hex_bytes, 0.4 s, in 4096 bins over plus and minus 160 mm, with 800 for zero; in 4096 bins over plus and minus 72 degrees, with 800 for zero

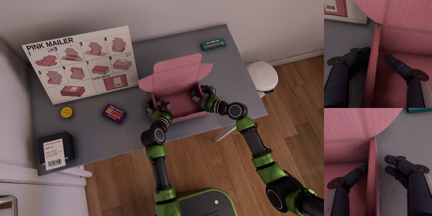R 229 974 458, -26 58 77, 95 0 32, 25, tips 0 -22 146, 12 21 146, -12 21 146. L 16 976 388, -26 58 77, 95 0 32, 26, tips 0 22 145, 12 -21 147, -12 -21 147. Base. Camera 1770, 5 94 35, 100 -5 0

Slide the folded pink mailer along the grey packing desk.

77484A73E800800800CC4800800800800800800800800800772845739800800800CC88008008008008008008008008008E684B7FF
